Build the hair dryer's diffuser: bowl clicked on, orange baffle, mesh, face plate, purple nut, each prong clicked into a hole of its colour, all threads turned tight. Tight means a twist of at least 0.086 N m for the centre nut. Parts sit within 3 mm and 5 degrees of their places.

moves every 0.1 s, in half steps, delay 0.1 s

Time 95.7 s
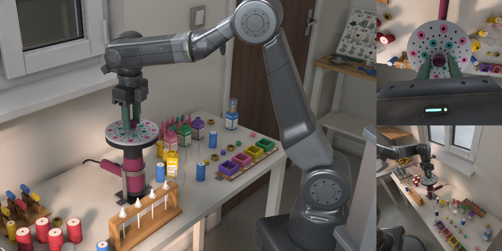C527 R462647529500600500549500587034e539557489

R502498501500500500497
hold
R503498499500500500497
hold
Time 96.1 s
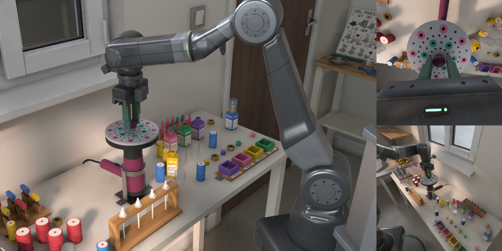C527 R461647529500600500549500587028e540557489

R503500499500500500497
hold
R503500499500500500497
R503500499500502500500
R503500499500530500500
R503500499500574500500
R503500499500602500500
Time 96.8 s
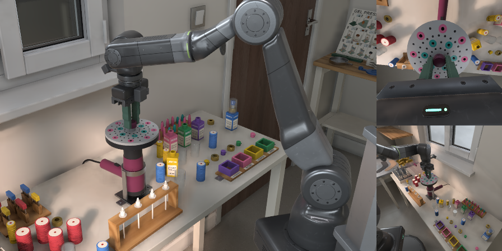C527 R461647529500600500556500583027e539557489

R504500500500610500500
R504500500500610500500
R504500500500610500500
R503500499500610500500
